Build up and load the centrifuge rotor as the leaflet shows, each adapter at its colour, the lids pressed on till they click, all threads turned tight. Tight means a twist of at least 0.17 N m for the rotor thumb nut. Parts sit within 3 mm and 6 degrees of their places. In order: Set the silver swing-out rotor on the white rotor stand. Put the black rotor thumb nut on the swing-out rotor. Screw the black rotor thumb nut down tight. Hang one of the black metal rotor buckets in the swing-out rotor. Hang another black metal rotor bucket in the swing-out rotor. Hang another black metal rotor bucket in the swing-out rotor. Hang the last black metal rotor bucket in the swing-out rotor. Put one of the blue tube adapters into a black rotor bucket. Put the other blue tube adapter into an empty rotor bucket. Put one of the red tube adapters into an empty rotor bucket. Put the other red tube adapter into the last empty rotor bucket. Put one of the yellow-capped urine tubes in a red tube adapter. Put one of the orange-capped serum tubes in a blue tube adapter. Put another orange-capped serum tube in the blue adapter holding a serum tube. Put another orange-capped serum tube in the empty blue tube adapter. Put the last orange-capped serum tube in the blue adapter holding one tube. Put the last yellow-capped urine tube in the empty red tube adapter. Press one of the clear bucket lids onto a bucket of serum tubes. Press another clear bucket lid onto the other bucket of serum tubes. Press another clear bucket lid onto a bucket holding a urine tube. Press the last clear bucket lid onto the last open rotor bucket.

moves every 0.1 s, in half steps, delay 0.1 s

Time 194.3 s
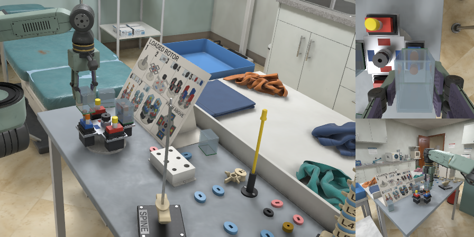C529 R445644545500600500415500447040e359602525

hold
R500502500
R498508501499502496500
R494520502499502492500
R493536503497502486500
R491552504496500484500
R494554502
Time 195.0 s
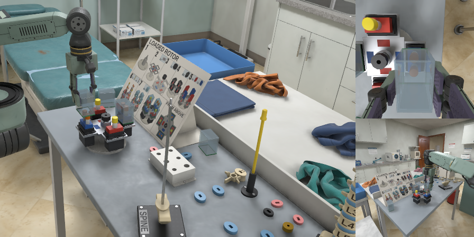C529 R445648546505600499415504448040e356607524

R498548501499500496500
R502534499
R500524500
R500510500
R502506499
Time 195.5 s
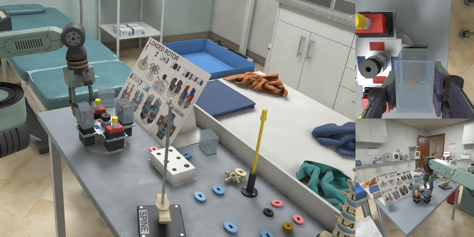C529 R444659546510599497415507448040e352615524

R504504500
R504504500
R506506500502500506500
R506506498503500512500
R506504498503500514500
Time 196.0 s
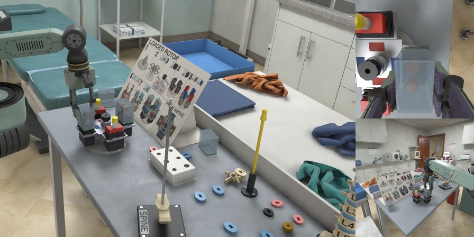C529 R445660546509600498415506448040e353615525

R504502499505500513500
R502502499
hold
R500500500
hold
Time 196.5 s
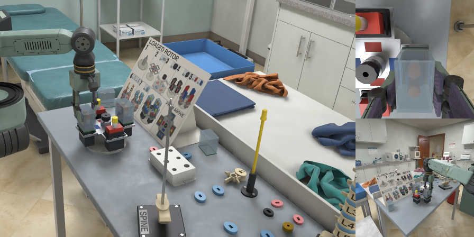C529 R446661546500600501415501448040e358611527

hold
R500504500
R500510500
R500516500
R500520500
R500526500
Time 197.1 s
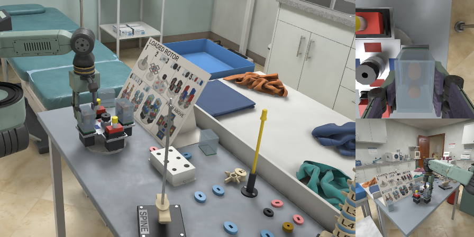C529 R446661546501600501415501448040e357611527

R500530500
hold
hold
hold
R502528499499500503500
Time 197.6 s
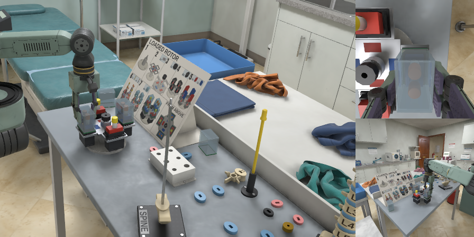C529 R446662546501600501415502448040e357612527

hold
hold
hold
R502514499
R502504499499500503513
R502502499
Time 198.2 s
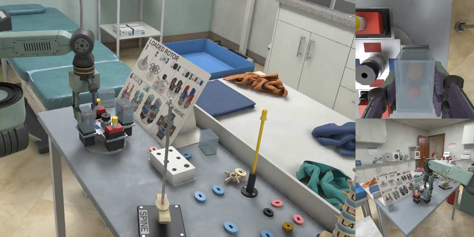C529 R446662546501600501415501448040e357612527

R500500500
hold
R500496500
R500488500
R500472500500500500511
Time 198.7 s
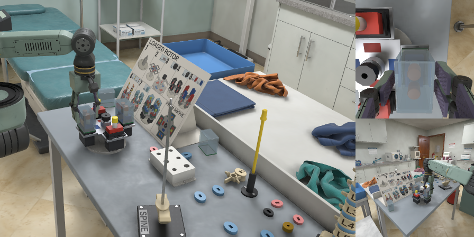C529 R446661546500600500415500448053e358611527

R501444502500496500500
R500424506500488500500
R503418523500476500500
R505432545500468500500
R507464571498462501500
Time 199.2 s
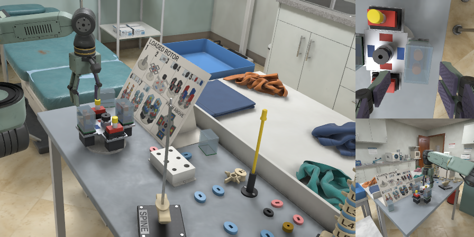C529 R446645549500600501421500439064e360604526

R507494588500460500500
R507518594500460500500
R508526596502460499500
R508528596502460499500
R507528594502460499500
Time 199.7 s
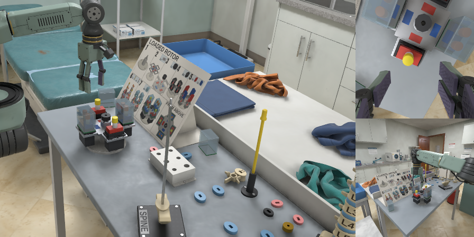C529 R448645571500600499447500415064e368601530

R508528596502460499500
R507530594503462501500
R507530594503462501500
R507528594502460499500
R508528596502460499500
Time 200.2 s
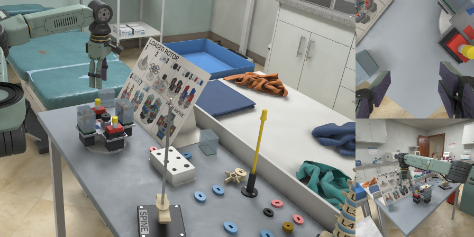C529 R450652594500600499479499402064e379604537

R509530598503460501500
R510532595503460501500
R509532593503460501500
R507534588502464499500
R507540577502466499500
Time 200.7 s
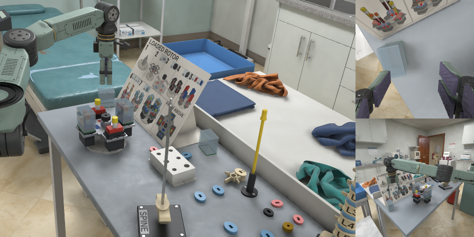C529 R452659618500600499514499401064e399609544

R504538552503474501500
R502532527503484503500
R499518509503492503500
hold
R501502502502500499500
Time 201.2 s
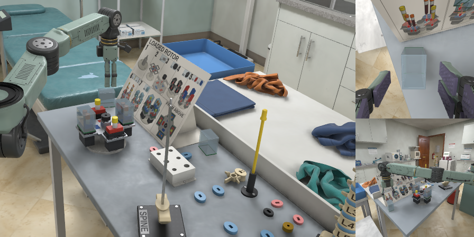C529 R453666627500600499530500405064e414615547

hold
R498502501
R497510499
R496520500
R493536499
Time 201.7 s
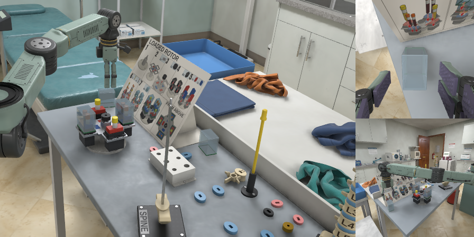C529 R452667627500600500530500405064e413615547

R490548497
R493554499
R496550500500500500485
R497540499
R497526499
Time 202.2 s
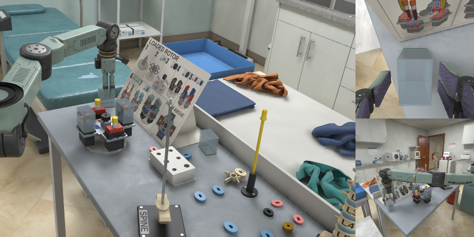C529 R451679627500600500530500405061e408620547

R498514501
hold
hold
R500498500500500500480
hold
hold
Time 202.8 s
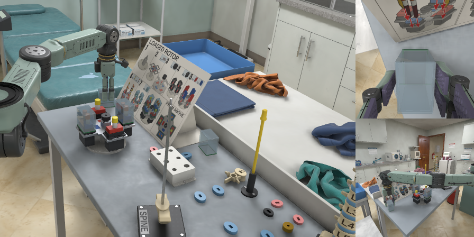C529 R450681627500600500530500405049e407622547

hold
hold
hold
hold
hold
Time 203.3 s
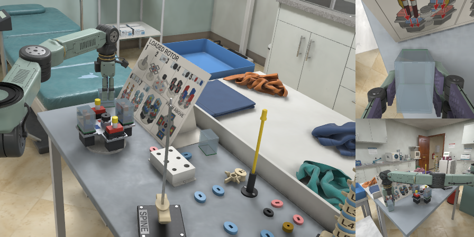C529 R450681627500600500530500405040e407622548

hold
hold
R500486500
R500468496
R501442480500496500500
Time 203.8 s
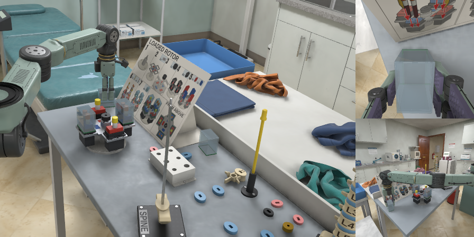C529 R450681627500600500530500405040e408622547

R500424461500492500500
R501416437499490498500
R501422418499490498500
R501430405498488501500
R501432400498488501500
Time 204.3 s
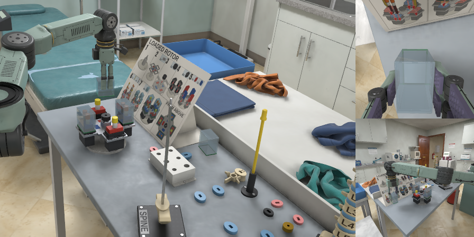C529 R451663615500600501536501407040e395611544

R501434396497488499500
R500438397496488500500
R501442396496488500500
R502446392496488500500e455466468
R503462393497488499500e455488475
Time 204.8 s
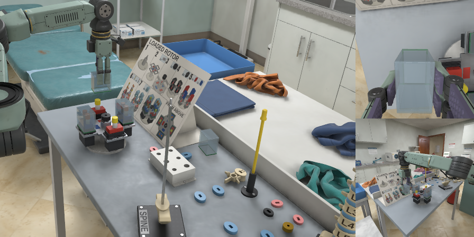C529 R451647590500600501545501411040e379598535

R502478402497488499500e461496479
R501504433498492501500
R501518465498494501500
R502518488
R501508497
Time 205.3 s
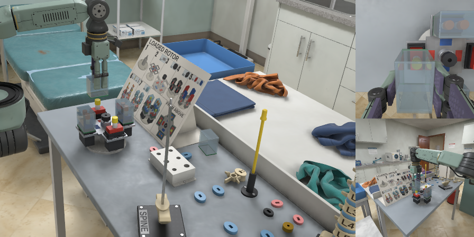C529 R451643570500600501553501415040e371596530

hold
hold
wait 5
R500508504494500502500
R500520506491500504500
R501538508484500504500
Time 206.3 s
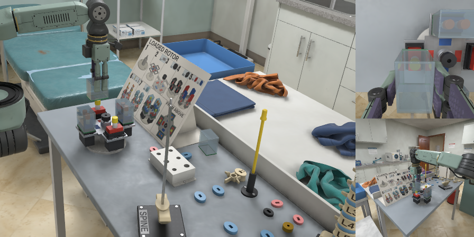C529 R451645570499600498553499415040e371597531

R504550509484498504500
R502552506491498504500
R501548502
R500534500
R500522500
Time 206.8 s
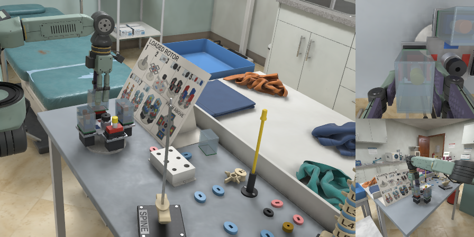C529 R452657571496599490554493416040e375603535

R499512498
R499506498
R499504498
R499504496
R498504494506500498500
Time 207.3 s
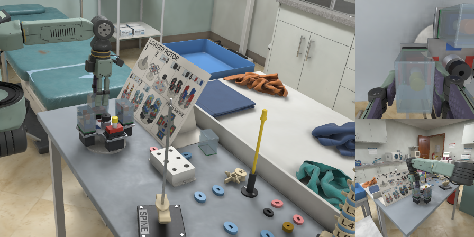C529 R452660571496599490554493416040e374605535

R500504494511500496500
R500502494513500495500
R499502496511500496500
R499502496507500497500
hold
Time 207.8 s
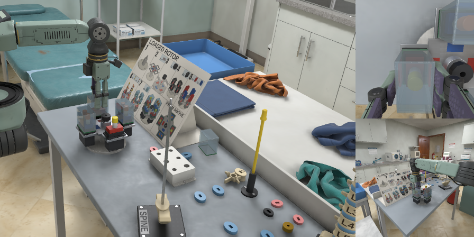C529 R451660570500600499554499416040e370604533

hold
hold
R500506500
R500512500
R500516500
R500520500
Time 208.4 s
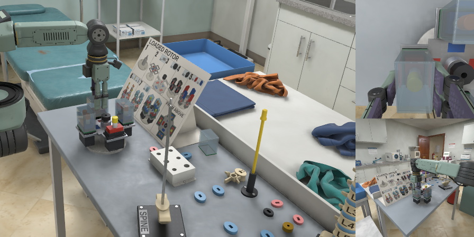C529 R451661570500600500554500416040e369604533

R500526500
R500530500
R500530500
hold
hold
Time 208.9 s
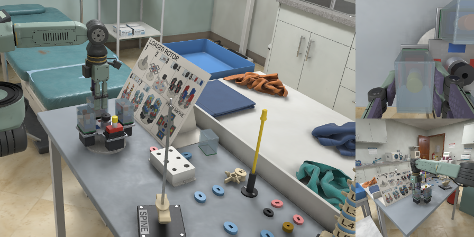C529 R451662570500600500554500416040e369605533

hold
hold
hold
hold
hold
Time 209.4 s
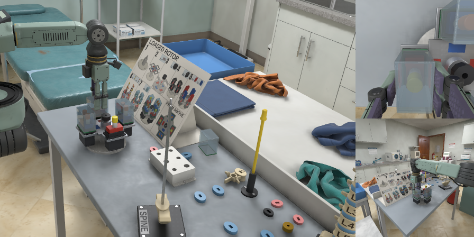C529 R451662570500600500554500416040e369605533

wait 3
R500516500
R500504500501500502513
R500502500
hold
hold
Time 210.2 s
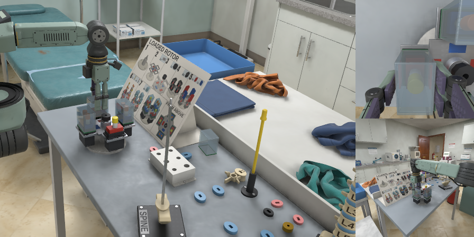C529 R451662570500600500554500416048e369605533

R500498500
R500486500
R500468500500500500511
R500438500
R502416495500502500500
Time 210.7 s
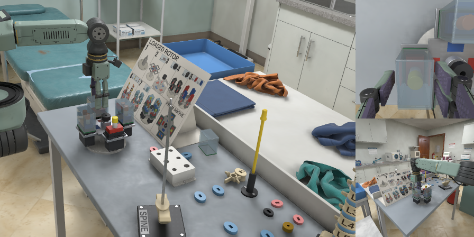C529 R451659570500600500554500416053e369603532

R509412484500506500500
R514422471500514500500
R523456454498522501500
R532482440498528501500
R545500430500534500500
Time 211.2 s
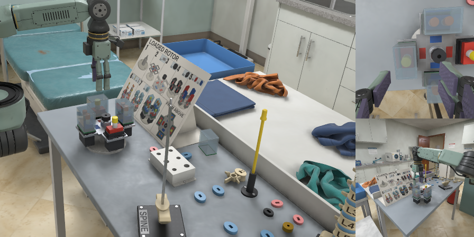C529 R454640564500600500546500411064e372595530

R559502427500538500500
R571502431498542501500
R579500440498542501500
R585500453500540500500
R588500462499538498500
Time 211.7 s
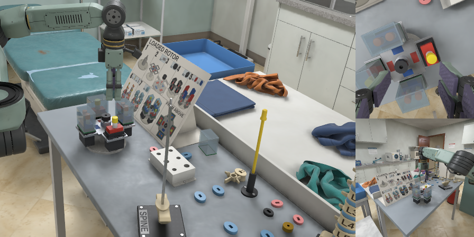C529 R469640547499600500514500401064e382594534

R591502474499538498500
R597502483499540498500
R598502491500540500500
R601500498500542500500
R597500506499540498500
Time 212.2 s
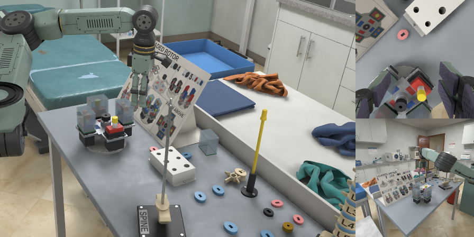C529 R493640541499600500479500402064e405595540

R599500510501540497500
R597502515501540497500
R597500517501542497500
R597500521502540499500
R597500521502540499500
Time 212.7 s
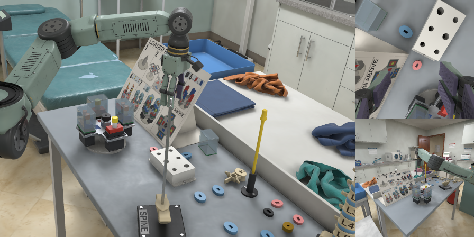C529 R518640543499600499446499416064e430599540

R594502520501540497500
R594502520501540497500
R594508520501540497500
R587520519502540499500
R562552516502538499500
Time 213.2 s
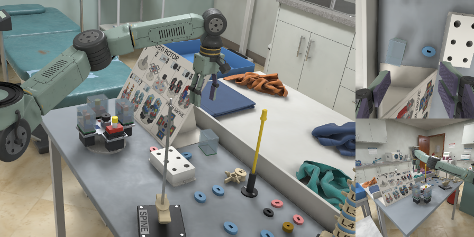C529 R543640548500600499420499440064e457602530

R534582510504534499500
R512600508501522497500
R504596505501508497500
R503578503
R501548502
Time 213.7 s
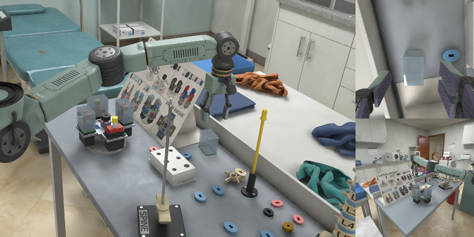C529 R552660550500600500408500461064e465612528

R500522500
hold
hold
hold
R499506503
R498514505
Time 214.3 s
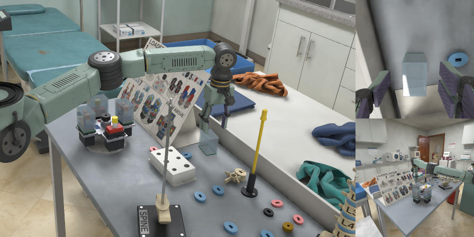C529 R552666550500600500408500461064e464616530

R497528508
R496538510500498500500
R495544509
R498542505500498500485
R499534503
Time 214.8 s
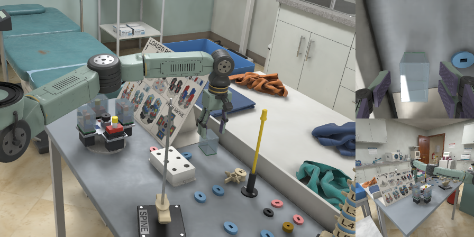C529 R551673552500600500408500460064e463619531

R500524500
R500512500
hold
hold
R500500500500500500480
